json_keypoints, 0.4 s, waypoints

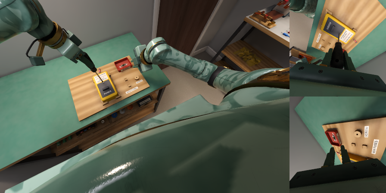R 494 -142 123, 60 28 -74, -78 4 -62, 20. L 498 60 223, 10 -24 -97, 93 37 0, 33. Camera 125 -26 536, 37 -18 -91, -44 -90 0
{"right": {"points": [421.6, -175.4, 212.7, 509.8, -142.5, 135.7, 478.6, -140.7, 111.0]}, "left": {"points": [486.2, 89.2, 338.6, 522.4, 69.7, 222.8, 473.2, 50.3, 222.7]}}

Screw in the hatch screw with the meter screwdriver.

{"right": {"points": [421.6, -175.2, 212.7, 509.8, -142.3, 135.6, 478.6, -140.6, 111.0]}, "left": {"points": [488.6, 90.9, 331.5, 520.1, 69.5, 215.7, 480.2, 53.8, 215.6]}}
